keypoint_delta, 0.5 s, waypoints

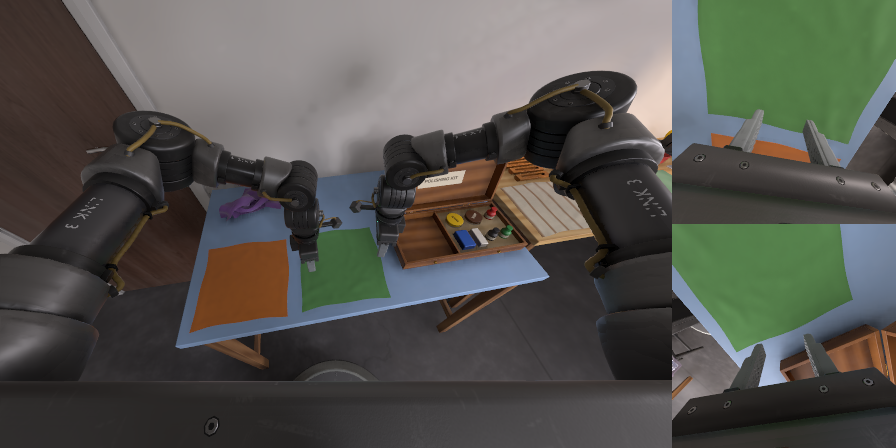R 131 551 362, 0 100 -1, 8 1 100, 54. L -77 596 339, 0 100 0, 18 0 -98, 56. Base. Head 0 52. Camera 649, 0 78 62, 100 0 0

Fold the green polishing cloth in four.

R474559501519501503481500501 L499524494 B500500500 E500500
